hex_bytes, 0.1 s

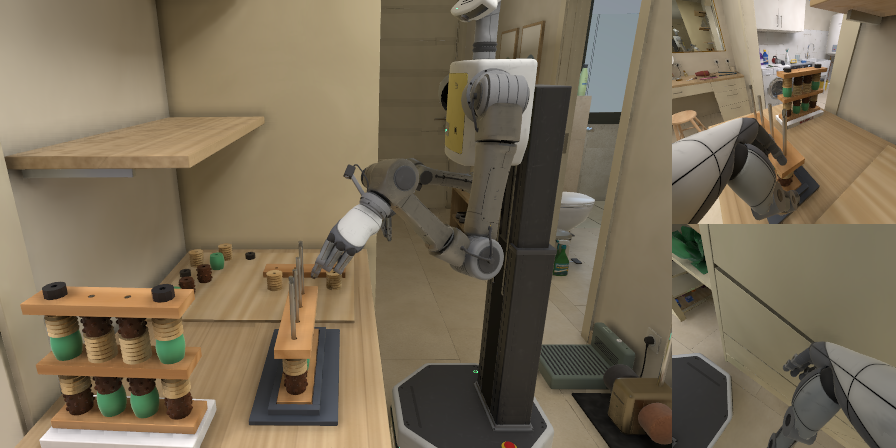R 249 558 1603, 38 93 0, -93 38 0, 104, tips 9 -10 133, 25 112 135, 7 113 135, -11 113 131. L -33 364 837, -51 84 19, 32 -2 95, 24, tips 14 -23 134, 16 -78 135, 7 -47 80, -11 -44 71. Base. Camera 1400, 0 31 95, 100 1 0

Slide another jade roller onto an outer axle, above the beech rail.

8008008008008008000008008008008008008008008008008008008008BE8908AD7F37FE813C58800800800800800800800800800800800800800800800
